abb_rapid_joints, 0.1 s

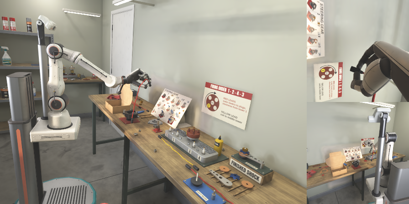R joints 5 -6 129 -3 -49 -29, 716 -29 404, 88 -41 -23, 47 71 53, 3, tips 25 49 154, 26 82 157, 9 64 89, -15 62 79, -32 60 72. Torso joints 519. Base. Camera 338 -1469 681, 26 93 -27, 96 -25 8
MoveAbsJ [5.0,-6.2,129.1,-3.3,-48.8,-28.8], vmax, fine, tool0;
g_MoveTo 2.8;
Set_thumb [25.5,48.7,154.1];
Set_index [25.6,81.6,156.5];
Set_middle [9.1,64.1,88.6];
Set_ring [-14.7,61.5,78.7];
Set_little [-31.6,59.6,71.7];
Set_torso [519.1];
Set_base [0.0,0.0,0.0];

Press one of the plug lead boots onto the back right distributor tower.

MoveAbsJ [5.1,-5.9,129.5,-4.1,-49.4,-29.1], vmax, fine, tool0;
g_MoveTo 0.5;
Set_thumb [25.6,56.1,151.1];
Set_index [27.1,73.3,152.3];
Set_middle [9.1,64.1,88.8];
Set_ring [-14.2,61.1,78.7];
Set_little [-30.8,59.6,72.3];
